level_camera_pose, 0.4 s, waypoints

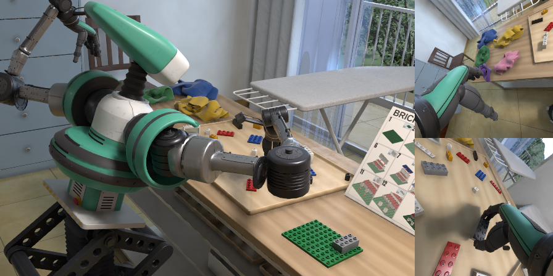R 227 665 1400, 0 100 0, 27 0 96, 59, tips 15 10 124, 24 84 125, 6 84 125, -10 41 57, -21 41 52. L -399 430 1705, -2 100 -1, -47 -2 -89, 96, tips 15 12 123, 21 -106 124, 4 -106 125, -13 -107 122, -28 -104 102. Base. Camera 719, 2 39 92, 100 -5 0
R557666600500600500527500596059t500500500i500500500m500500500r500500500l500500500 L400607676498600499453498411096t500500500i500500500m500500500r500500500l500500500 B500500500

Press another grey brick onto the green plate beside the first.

R557665600500600500527500596044t501517498i500490499m500491498r500501499l500501499
